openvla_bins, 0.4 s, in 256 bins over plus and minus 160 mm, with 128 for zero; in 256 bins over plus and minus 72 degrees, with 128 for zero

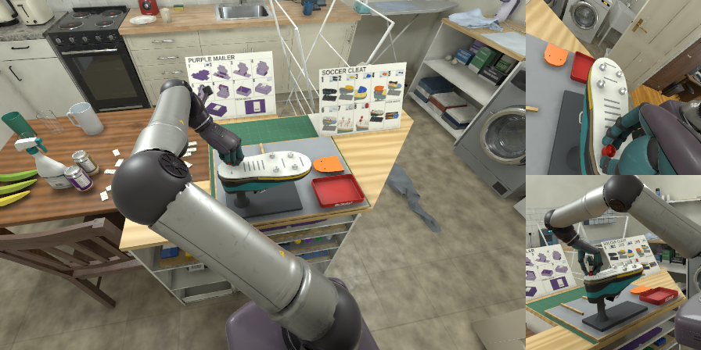R -99 -47 732, 0 65 76, 95 23 -20, 13, tips 15 30 125, 24 57 126, 6 59 126, -10 40 66, -21 39 59. Base. Camera 754, 0 -65 -76

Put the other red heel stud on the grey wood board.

127 128 128 128 108 105 0 129 137 126 127 128 127 128 128 127 128 127 126 128 128 126 128 128 128
